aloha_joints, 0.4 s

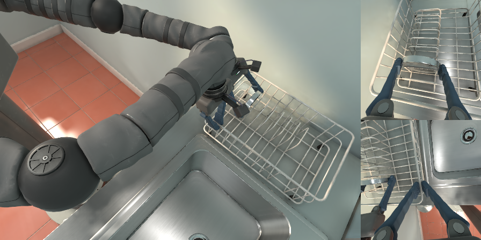R joints 93 14 -94 62 -128 97 -114, 713 -91 124, 25 -6 -97, -71 -69 -14, 4. L joints 77 -2 -61 24 -131 56 -45, 860 13 83, 58 -32 -75, -70 -67 -26, 106. Camera 538 -395 664, 10 51 -86, 99 -9 7
[1.347, -0.039, -1.072, 0.420, -2.294, 0.981, -0.793, 0.85, 1.625, 0.247, -1.649, 1.079, -2.240, 1.695, -1.991, 0.03]

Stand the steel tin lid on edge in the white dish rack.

[1.397, -0.050, -1.076, 0.401, -2.285, 1.024, -0.807, 0.71, 1.625, 0.248, -1.649, 1.081, -2.240, 1.694, -1.991, 0.00]
